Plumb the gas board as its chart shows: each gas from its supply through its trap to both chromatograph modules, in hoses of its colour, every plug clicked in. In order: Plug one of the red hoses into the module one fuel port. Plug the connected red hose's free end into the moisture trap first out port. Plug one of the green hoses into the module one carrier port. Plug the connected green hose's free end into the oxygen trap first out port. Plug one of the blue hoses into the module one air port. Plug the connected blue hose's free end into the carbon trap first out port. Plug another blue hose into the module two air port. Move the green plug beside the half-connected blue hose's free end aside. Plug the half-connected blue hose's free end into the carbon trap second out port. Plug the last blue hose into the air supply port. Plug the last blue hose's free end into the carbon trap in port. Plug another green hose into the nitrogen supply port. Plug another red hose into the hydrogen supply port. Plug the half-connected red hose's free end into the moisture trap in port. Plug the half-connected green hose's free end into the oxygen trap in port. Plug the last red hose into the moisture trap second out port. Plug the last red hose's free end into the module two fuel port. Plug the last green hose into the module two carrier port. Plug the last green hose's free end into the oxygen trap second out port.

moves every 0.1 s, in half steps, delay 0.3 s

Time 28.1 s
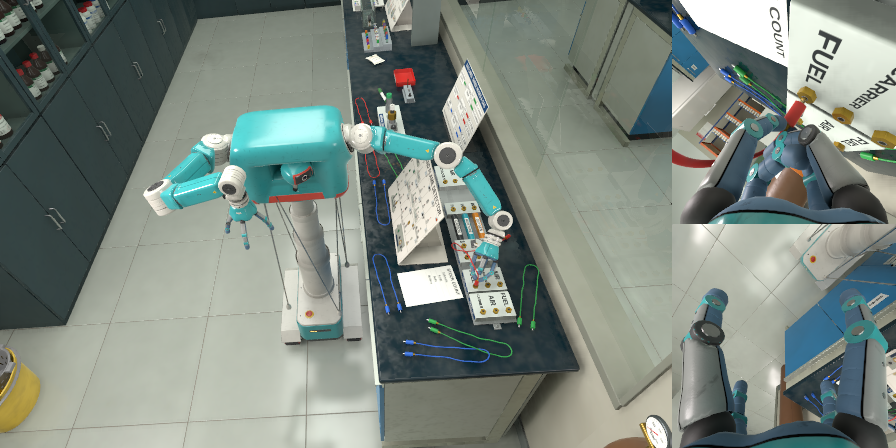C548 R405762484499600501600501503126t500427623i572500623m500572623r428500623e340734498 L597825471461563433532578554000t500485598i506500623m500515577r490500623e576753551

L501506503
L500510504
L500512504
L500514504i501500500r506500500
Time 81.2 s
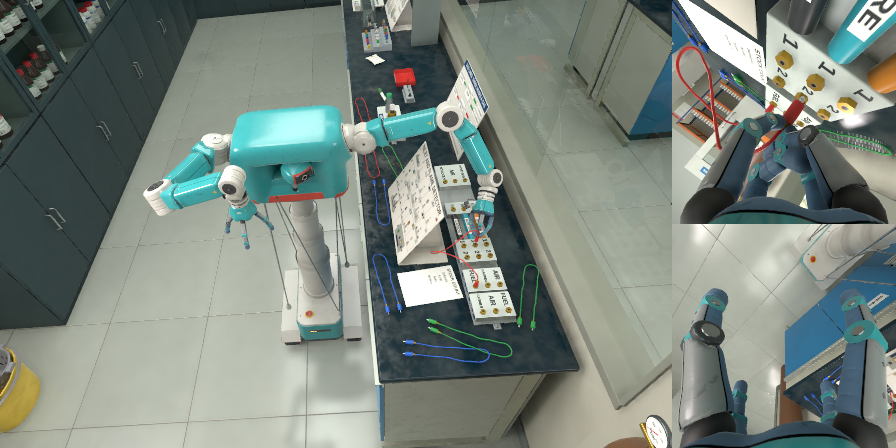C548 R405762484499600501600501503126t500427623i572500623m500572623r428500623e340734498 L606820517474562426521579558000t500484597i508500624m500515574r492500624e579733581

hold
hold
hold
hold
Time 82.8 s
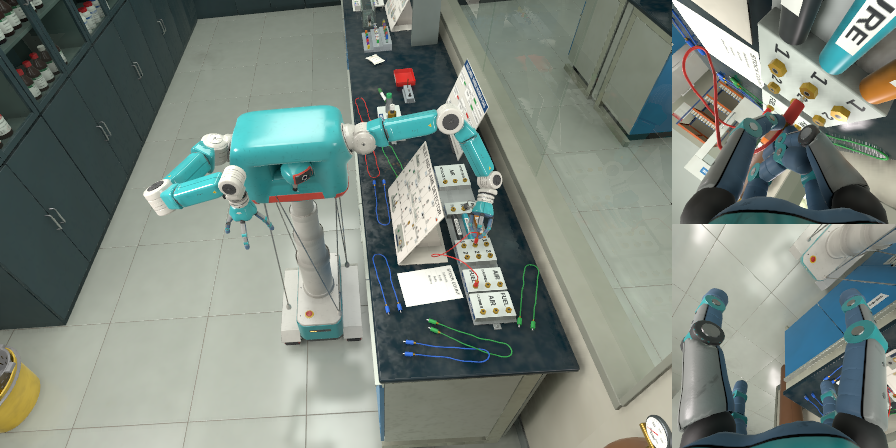C548 R405762484499600501600501503126t500427623i572500623m500572623r428500623e340734498 L606824518474562426521579558000t500484598i508500624m500516574r492500624e579735581

hold
L502500501
L502502501
L500504500
L499504502
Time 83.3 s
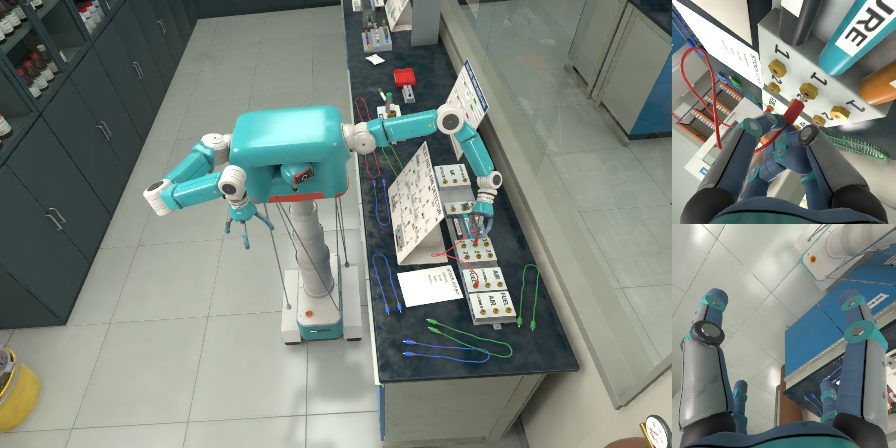C548 R405762484499600501600501503126t500427623i572500623m500572623r428500623e340734498 L606824518474562426521579558000t500484597i508500624m500516574r492500624e579735581

L499504502
L501504503
hold
hold
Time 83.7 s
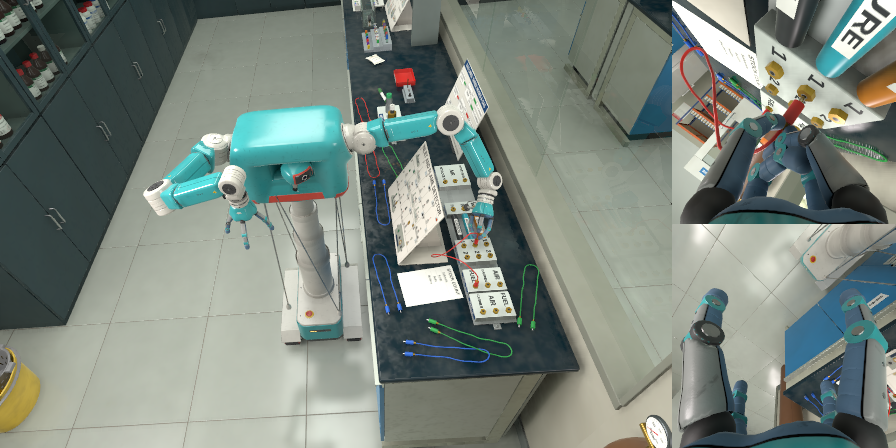C548 R405762484499600501600501503126t500427623i572500623m500572623r428500623e340734498 L606825518474562426521579558000t500484597i508500624m500516574r492500624e580736581

hold
L501504503
L501508503
L500512504
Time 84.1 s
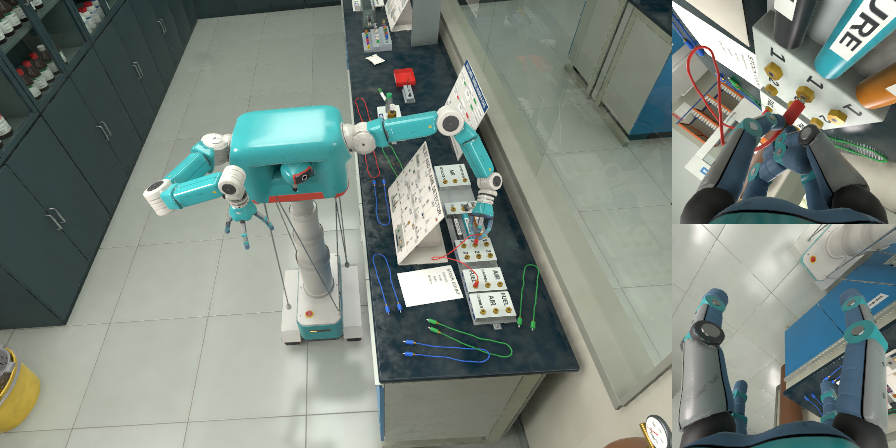C548 R405762484499600501600501503126t500427623i572500623m500572623r428500623e340734498 L606825518474562426521579558000t500484598i508500624m500516574r492500624e580737580

L500514504
L500516504i499500499r501500499
L500518504i498500499r502500499
L500520506i497500498r504500498
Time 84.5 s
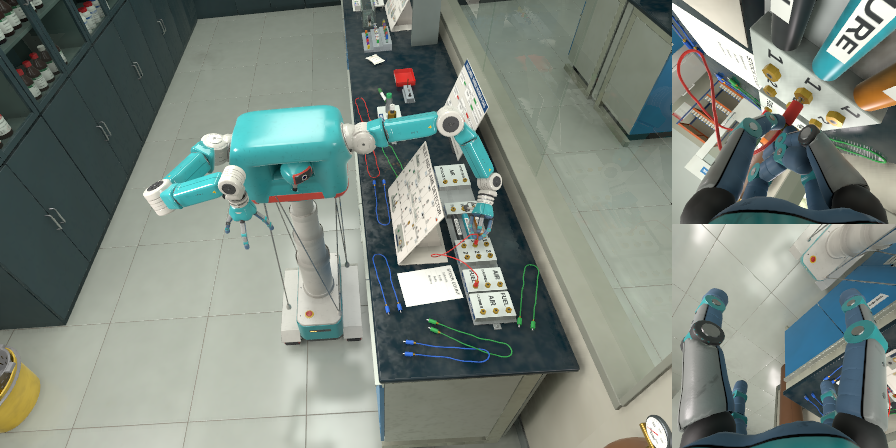C548 R405762484499600501600501503126t500427623i572500623m500572623r428500623e340734498 L606826518474561425521579558000t500484597i508500624m500516574r492500624e580738580

L500522506r505500498
Li496500499r507500498
Li494500499r508500497
hold
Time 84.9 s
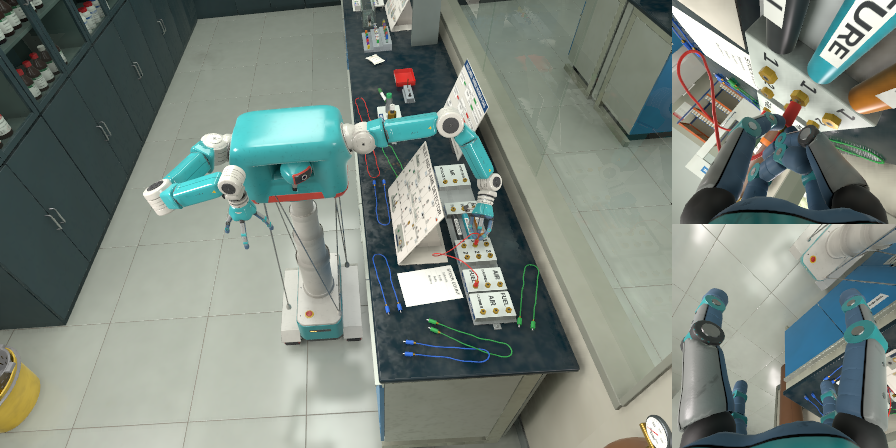C548 R405762484500600501600500503126t500427623i572500623m500572623r428500623e340734498 L607827519474561425521579557000t500484597i508500623m500516574r492500623e580739580

hold
L496520500
L494522498
L493522497
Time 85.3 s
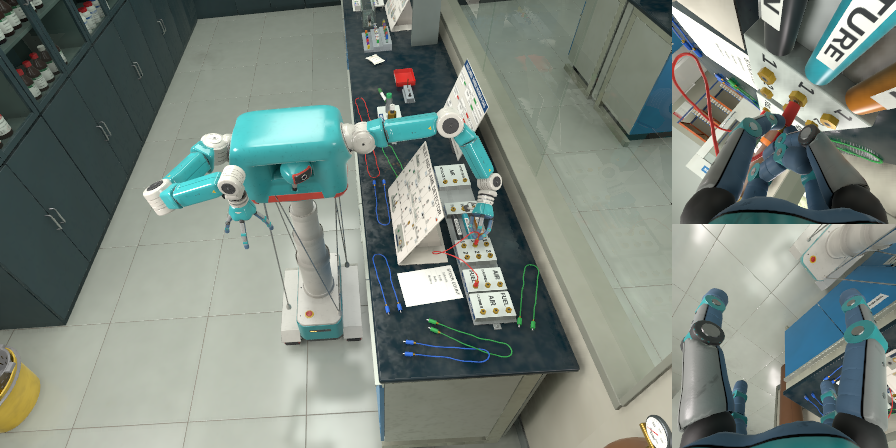C548 R405762484500600501600500503126t500427623i572500623m500572623r428500623e340734498 L607827519474561425521579557000t500484598i507500624m500516574r492500624e580739580

hold
hold
hold
hold
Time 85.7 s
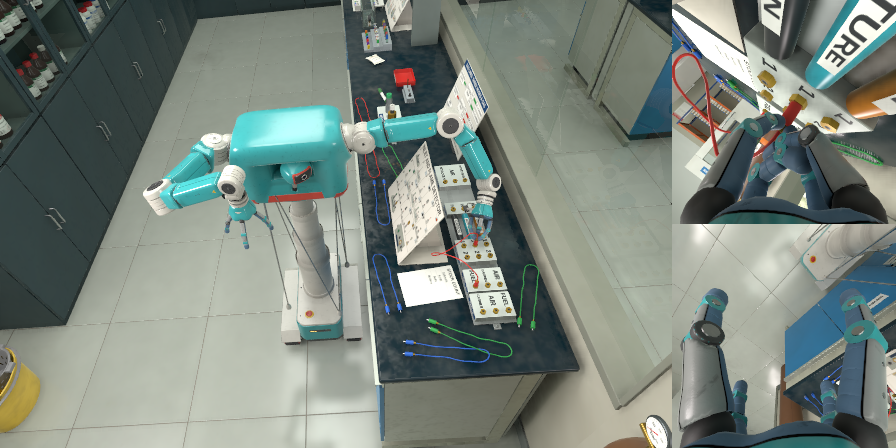C548 R405762484499600501600501503126t500427623i572500623m500572623r428500623e340734498 L606828519474561425521579557000t500484597i508500624m500516574r492500624e580739580

L496506498
L496498498
L496494498
L498492499i499500498r502500499
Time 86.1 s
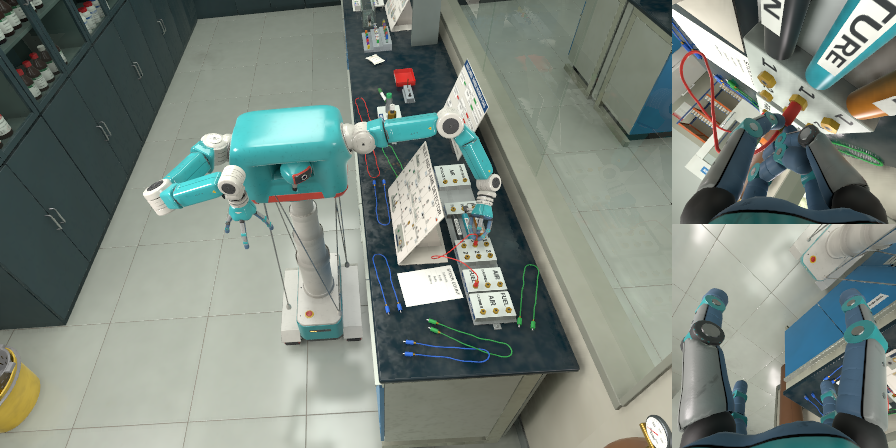C548 R405762484499600501600501503126t500427623i572500623m500572623r428500623e340734498 L606828519474562425521579558000t500484598i508500624m500516574r492500624e580739580

L498492499i498500496r503500497
Li500500497r505500496
Li499500497
Li500500501r506500497
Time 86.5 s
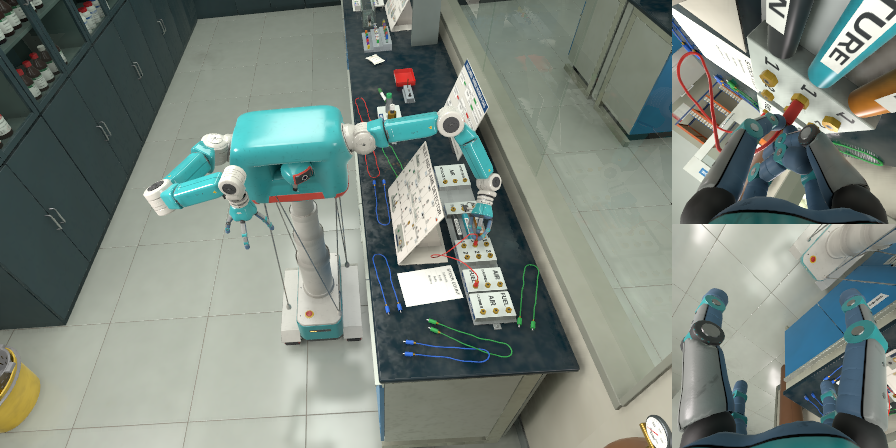C548 R405762484499600501600501503126t500427623i572500623m500572623r428500623e340734498 L606827519474562426521579558000t500484598i507500623m500516574r492500624e580738581

Li500500502r505500498
Lr504500500
Li501500502r503500501
Li510500500r490500500
Li510500500r490500500
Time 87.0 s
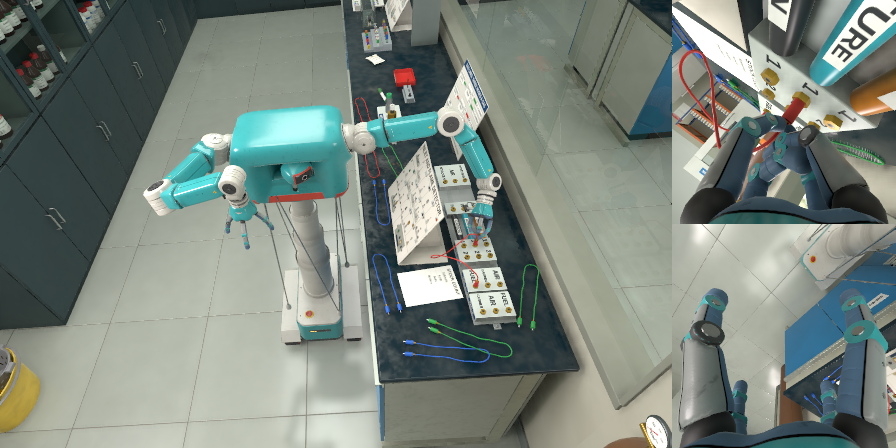C548 R405762484499600501600501503126t500427623i572500623m500572623r428500623e340734498 L606827519474562426521579558000t500484597i506500622m500516574r495500622e580737581

Li510500500r490500500
L500498500i510500499r490500499
Li506500500r492500500
Li503500500
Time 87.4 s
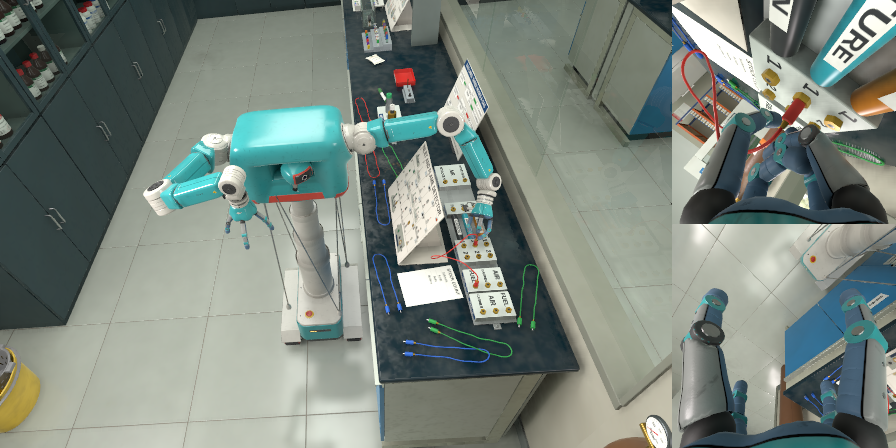C548 R405762484499600501600501503126t500427623i572500623m500572623r428500623e340734498 L606827519474562426521579558000t500484598i515500623m500516574r487500622e580737581

Lr497500502
Li500500501
Lr500500501
Lr501500500
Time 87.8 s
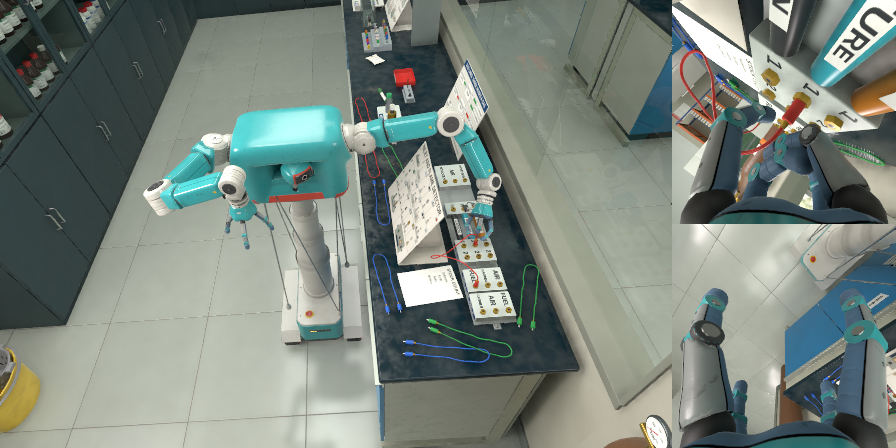C548 R405762484499600501600501503126t500427623i572500623m500572623r428500623e340734498 L606827519474562426521579558000t500484598i520500623m500516574r480500623e580737580

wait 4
L499498502
hold
L501498503
hold
L499498502
L499496502
L505484515
L511470531
L513458542499502497500
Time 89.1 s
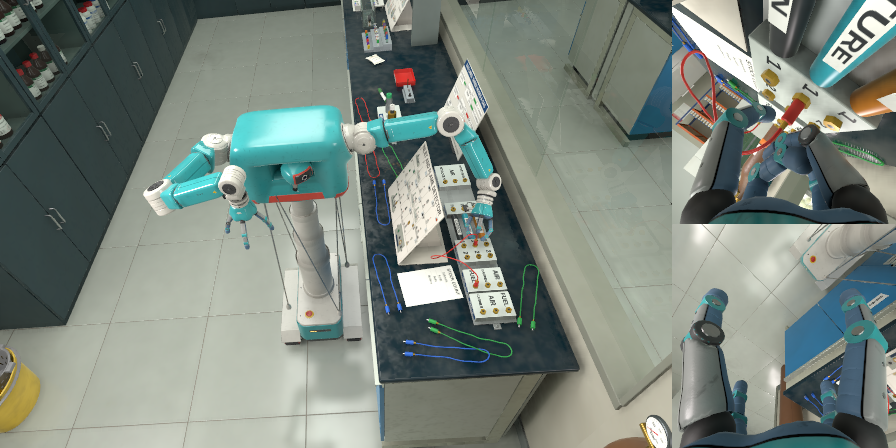C548 R405762484499600501600501503126t500427623i572500623m500572623r428500623e340734498 L606827519474562426521579558000t500484597i520500623m500516574r480500623e580737581

L514456545499506493500
L512458533495518476500
L507462518490532461500
L499462502489538454500
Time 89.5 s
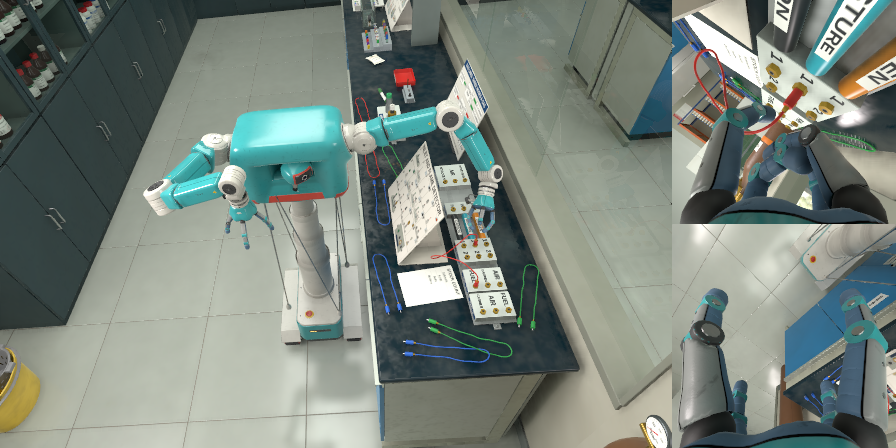C548 R405762484499600501600501503126t500427623i572500623m500572623r428500623e340734498 L609818528475563426527578557000t500484598i520500623m500516573r480500623e578731583

L494464489488540451500
L490462478489540450500
L490462472489540450500e488470512
L491464470489542450500
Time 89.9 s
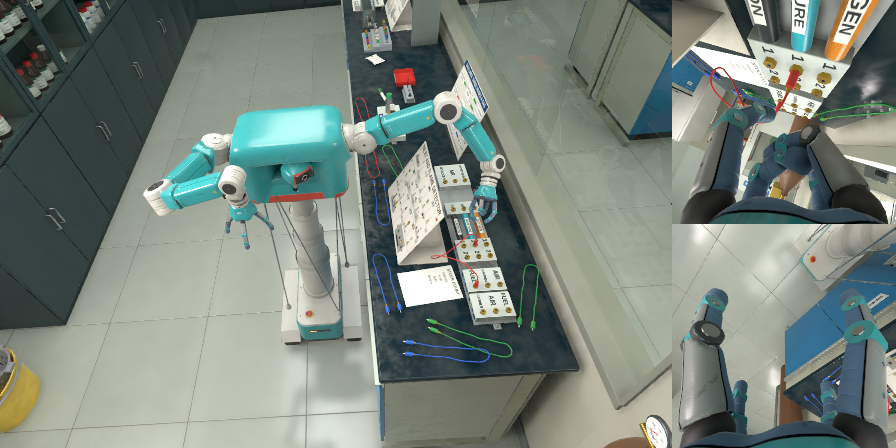C548 R405762484499600501600501503126t500427623i572500623m500572623r428500623e340734498 L609811528475565428562568540000t500484597i520500623m500516574r480500623e576724584

L494470474490542452500
L499480482492542453500
L504484491490542452500
L511492500490542452500
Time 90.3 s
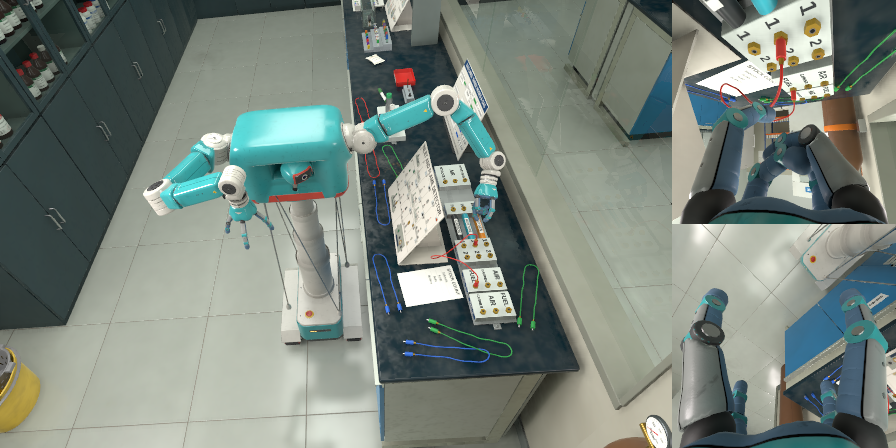C548 R405762484499600501600501503126t500427623i572500623m500572623r428500623e340734498 L607804521478568430593537507000t500484598i520500623m500516574r480500623e574718586

L518500508492540453500
L521504513493536460500
L519506517494530467500
L515506515496524474500
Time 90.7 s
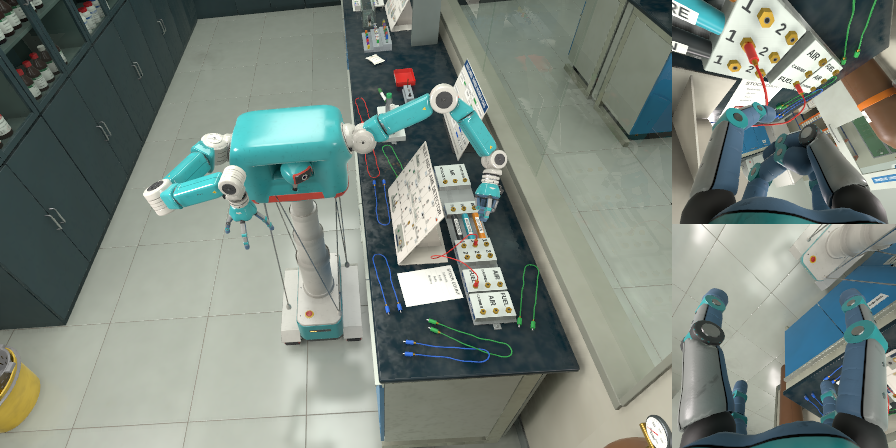C548 R405762484499600501600501503126t500427623i572500623m500572623r428500623e340734498 L609803521481570432597506478000t500484598i520500623m500516573r480500623e574718586

L512506512497518481500
L508504508498510488500
hold
hold
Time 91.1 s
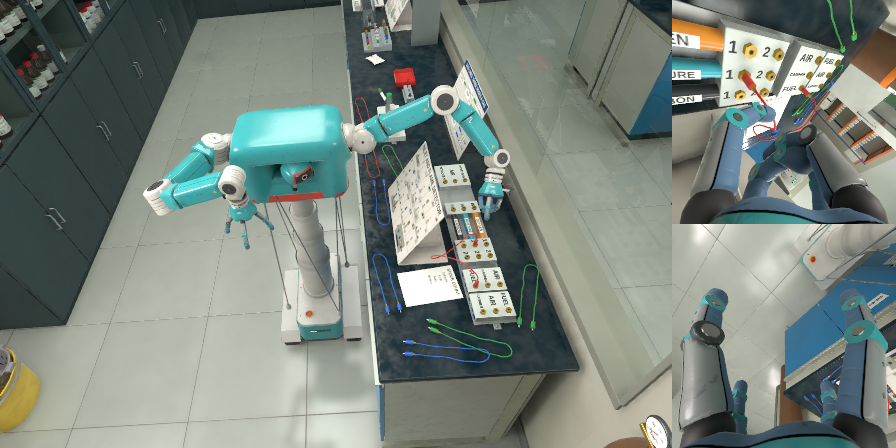C548 R405762484499600501600501503126t500427623i572500623m500572623r428500623e340734498 L613805524482572433590485459000t500484597i520500623m500516574r480500623e574719586

hold
B504500500
B513500500
B522500500
B531500501
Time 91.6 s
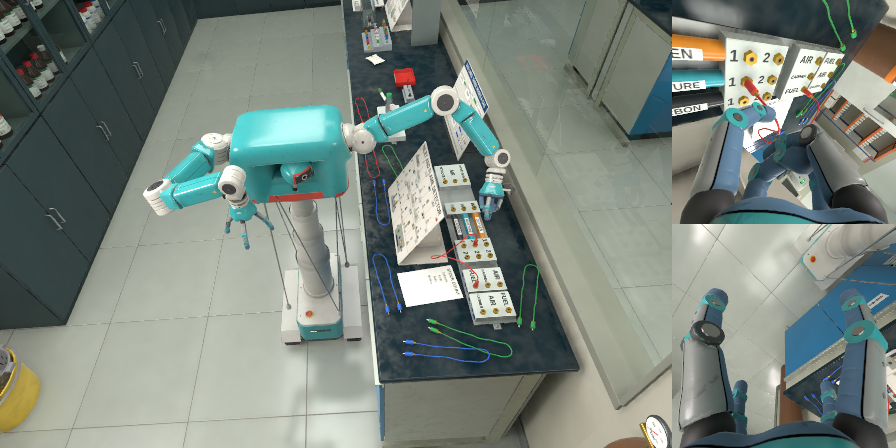C548 R405762484499600501600501503126t500427623i572500623m500572623r428500623e340734497 L614805524483572433590483459000t500484598i520500623m500516573r480500623e574719585

B539500501
B547500501
B554500502
B559500502
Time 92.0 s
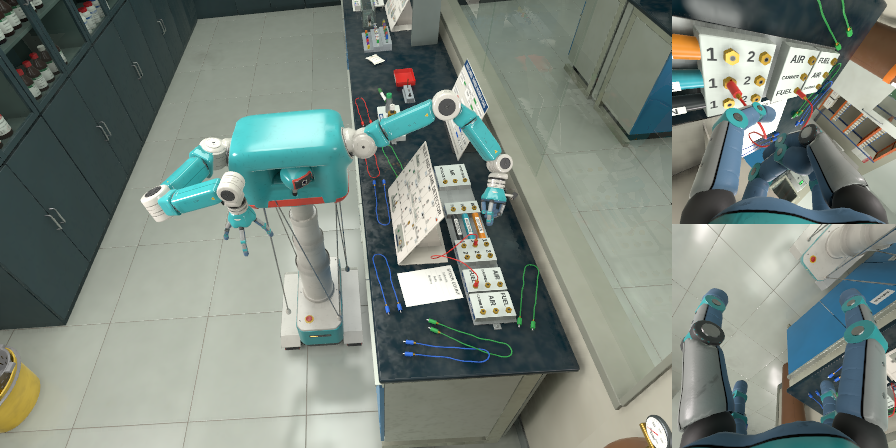C548 R406762472499600501600501503126t500427623i572500623m500572623r428500623e340734484 L614805513483572433590484459000t500484597i520500623m500516574r480500623e575719572

B564500502
B567500503
B568501503
B568501502
